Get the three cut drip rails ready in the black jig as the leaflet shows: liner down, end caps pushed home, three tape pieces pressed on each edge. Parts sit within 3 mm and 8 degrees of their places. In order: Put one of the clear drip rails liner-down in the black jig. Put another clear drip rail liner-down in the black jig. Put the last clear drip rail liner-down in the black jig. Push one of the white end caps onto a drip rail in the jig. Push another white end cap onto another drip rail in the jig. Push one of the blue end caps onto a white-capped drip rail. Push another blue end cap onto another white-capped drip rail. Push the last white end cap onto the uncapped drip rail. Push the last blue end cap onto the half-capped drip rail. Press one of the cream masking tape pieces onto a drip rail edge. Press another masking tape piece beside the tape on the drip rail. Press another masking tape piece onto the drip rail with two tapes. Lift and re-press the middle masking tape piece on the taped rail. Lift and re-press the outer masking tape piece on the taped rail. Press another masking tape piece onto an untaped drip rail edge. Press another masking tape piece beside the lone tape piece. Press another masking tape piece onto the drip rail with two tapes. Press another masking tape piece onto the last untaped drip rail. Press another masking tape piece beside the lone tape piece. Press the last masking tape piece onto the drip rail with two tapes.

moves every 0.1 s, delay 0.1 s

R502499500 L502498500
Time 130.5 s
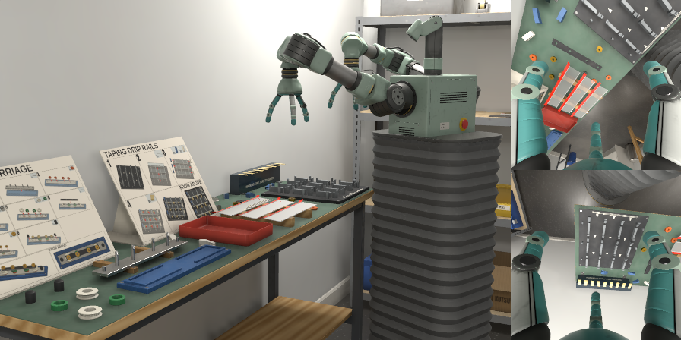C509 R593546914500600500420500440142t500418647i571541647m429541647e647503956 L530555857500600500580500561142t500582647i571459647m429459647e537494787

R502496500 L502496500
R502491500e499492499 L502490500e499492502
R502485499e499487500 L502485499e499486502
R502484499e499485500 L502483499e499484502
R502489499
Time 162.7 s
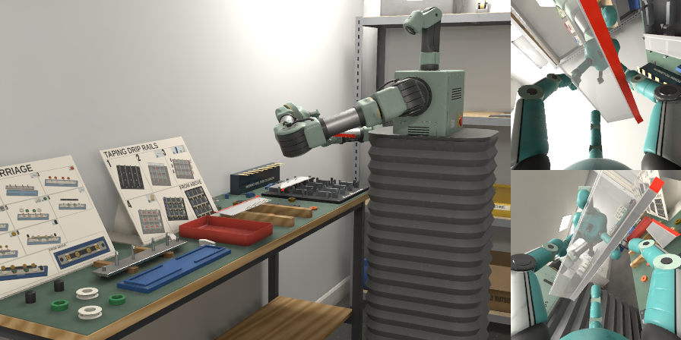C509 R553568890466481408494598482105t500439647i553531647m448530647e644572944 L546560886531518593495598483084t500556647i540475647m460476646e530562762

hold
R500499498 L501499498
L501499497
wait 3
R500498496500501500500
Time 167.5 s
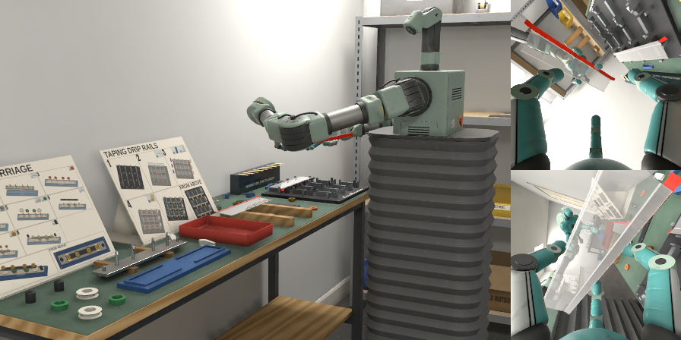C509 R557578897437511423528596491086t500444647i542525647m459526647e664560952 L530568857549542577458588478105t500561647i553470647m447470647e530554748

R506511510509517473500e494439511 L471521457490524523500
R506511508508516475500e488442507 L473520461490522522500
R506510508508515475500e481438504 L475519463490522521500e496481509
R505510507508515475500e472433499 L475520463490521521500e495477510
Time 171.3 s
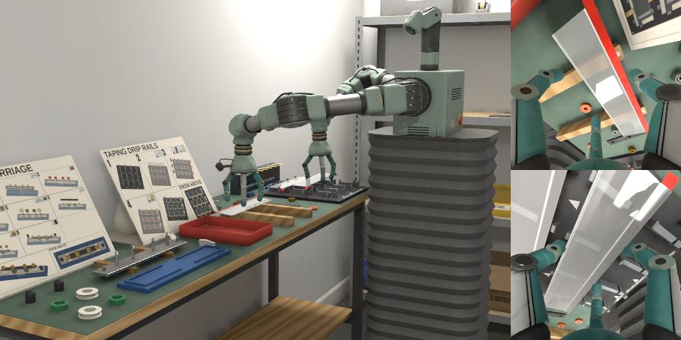C509 R565618913505600497588494452086t500444647i542525647m459526647e616521941 L490616800500600497412502548105t500561647i553470647m447470647e528539744

R501511501 L517504529502500499500
R502508500 L518504530502500499500
R501504500 L518504530502500499500
L518504529503500499500
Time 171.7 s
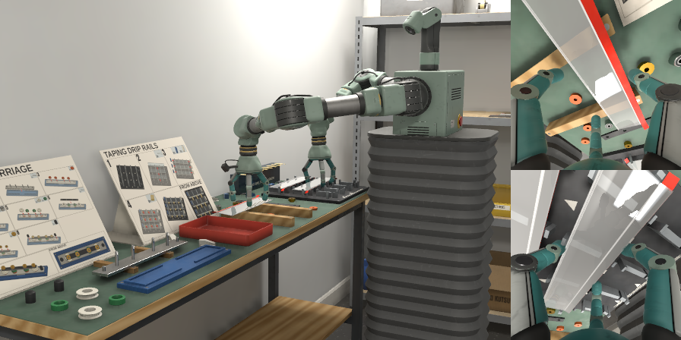C509 R565622913506600495587492452086t500444647i541526647m459526647e616524941 L495618809501600499412502548105t500561647i553470647m447470647e527541748

L515506526
L512509521502500499500
L508512513
Rm503496500 L505512506t500496500i497501500m504502500
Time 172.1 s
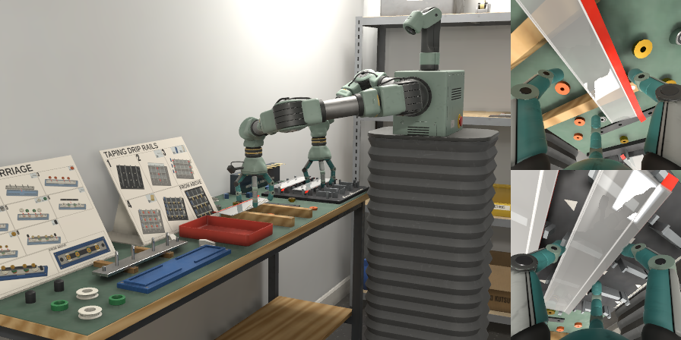C509 R565623913506600495587492452086t500444647i541526647m459526647e615524941 L499620817503600502412502548105t500561647i553470647m447470647e526543753

R502499500t500503500i501499500m501498500 L502508502500498500500t500489500i491505500m510505500
Rt500501500i505501500m495501500 L501504500500496500500t500497500i497502500m504502500
Rt500498500i509503500m492503500 L501500500500494500500m502501500
Ri509503500m491503500 L502499500500494500500t500504500m504503500
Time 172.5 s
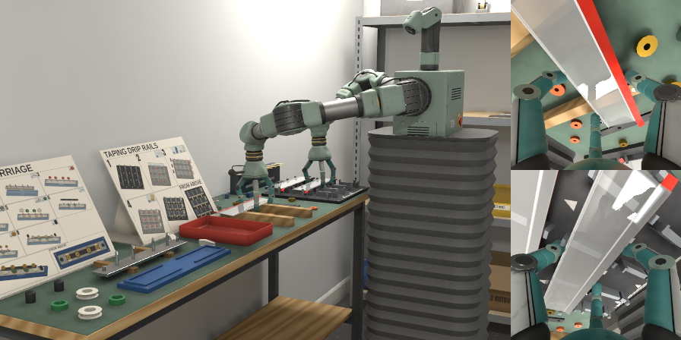C509 R565623913506600495587492452088t500444647i543526647m457526647e616524941 L500623818503600502411502546095t500556647i548472647m452471647e526545755

Rt500498500i508503500m492503500 Lt500503500
Rt500499500i503501500m497501500 Lm504503500
Lt500495500i496502500m503502500
R501498500i499500500 Lm502502500
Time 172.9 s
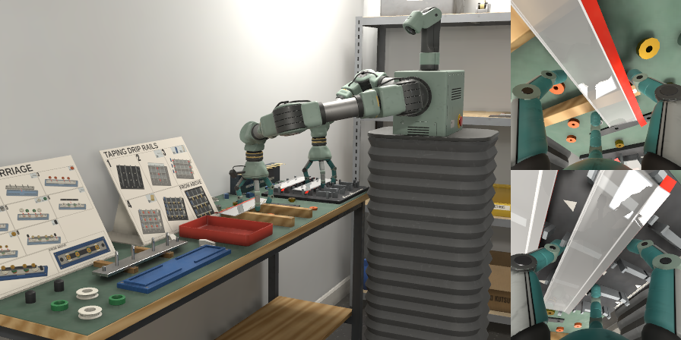C509 R566623913506600495587492452101t500442647i551529647m449529647e616524941 L500623818503600502409502542095t500559647i549472647m456474647e526546755

R501494500 L501497499i496502500
R501488500 L501494499t500496500i497502500m503502500
R501478499499499501500 L501488500t500496500
R501470499499498504500t500497500i502501500m498501500 L502481500m503503500
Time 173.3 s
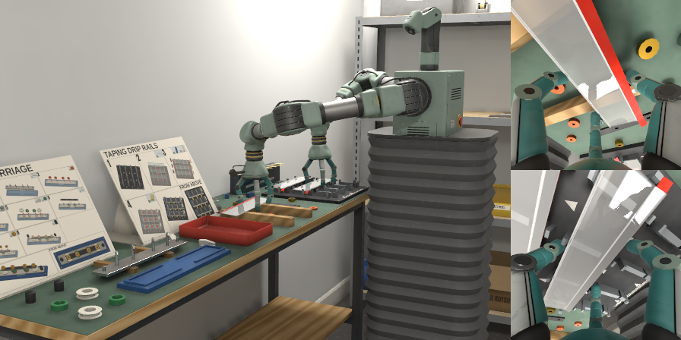C509 R565621913506600495587492452100t500442647i550529647m449529647e616524941 L500623818503600502409502542091t500556647i546473647m456473647e526545755

R502464500497495509500 L504473503501498498500t500496500i497502500
R503462500495491515500 L506466507502495496500t500495500
R503464501491486522500 L511461516504490491500
R503467502489482528500 L517459524506486486500
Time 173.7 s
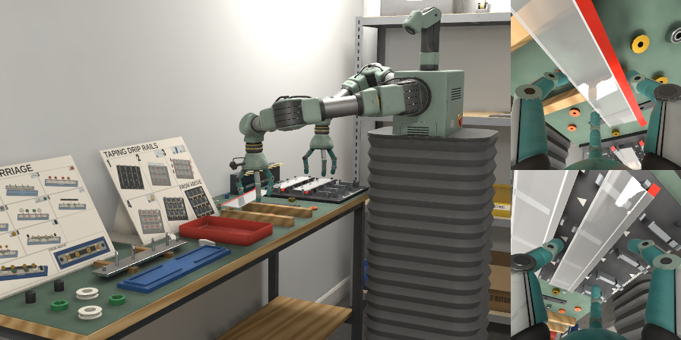C509 R565610913496600492591500458105t500439647i552530647m448530647e622518944 L501615819506600504408504539090t500556647i545473647m457474647e526542754

R502470503487480532500 L522459533508481480500
R502473503486479535500 L526461539510477476500
R502474502486478536500 L529462543511474473500
R502475502486478536500 L531464544512473472500
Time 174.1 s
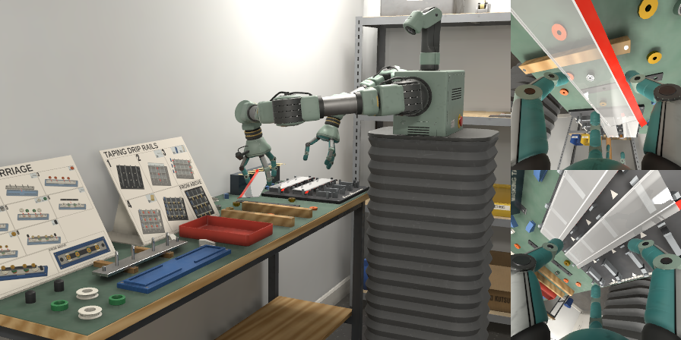C509 R565601913466590474593528477105t500439647i552530647m447530647e643521953 L508602830525596516404521520090t500556647i545473647m457473647e525539757

R501475502487479536500 L531465543512474472500
R500476503487480535500e547545504 L530466542512474473500
R500477503488480534500e538552500 L530467541512475473500
R500477503488480534500e527559495 L530468540512475473500
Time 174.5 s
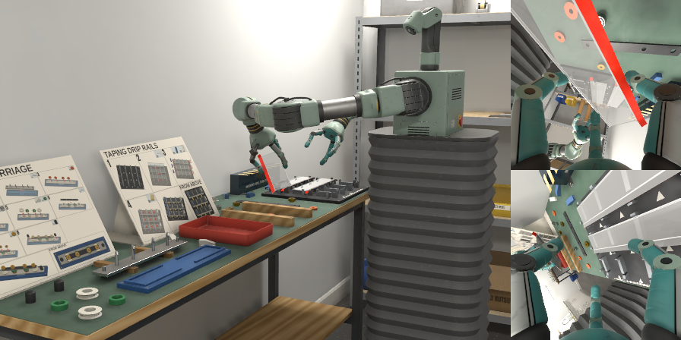C509 R564593913444567451580560491105t500439647i552530647m447530647e662532957 L518591845544582537413549497090t500556647i545473647m457473647e525544760

R499477503487480534500e516558492 L530467541512474473500
R499476502486479535500e504554490 L531466542512473472500
R499476501485478537500 L532466543512473472500
R498475500485478538500 L534466544512473471500
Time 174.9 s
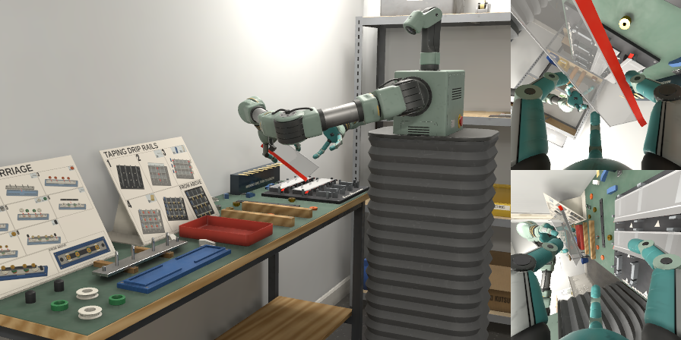C509 R563585914439537430554584497105t500439647i552530647m447530647e670549955 L528580860551561561434573482089t500556647i544473647m457473647e527552760

R497474500485478538500 L534465544512472471500
R496474498485478537500 L534465544513472471500
R494476492487480534500 L532467540512474473500
R492479483488483529500 L529469536511477475500
